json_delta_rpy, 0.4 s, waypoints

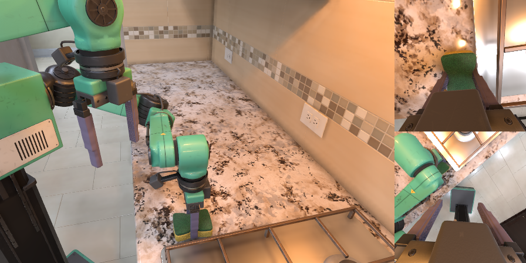R 414 69 296, 0 0 -100, 0 -100 0, 80. L 506 186 21, 1 0 -100, 67 -74 0, 50. Camera 727 -180 562, -43 74 -52, 86 51 2

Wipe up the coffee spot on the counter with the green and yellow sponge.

{"right": {"position": {"x": -0.6, "y": -0.2, "z": 0.3}, "rotation": {"roll": 0.1, "pitch": -0.1, "yaw": 0.0}}, "left": {"position": {"x": -8.1, "y": 1.4, "z": -0.7}, "rotation": {"roll": -0.1, "pitch": 0.2, "yaw": 0.0}, "grip": 0.60}}
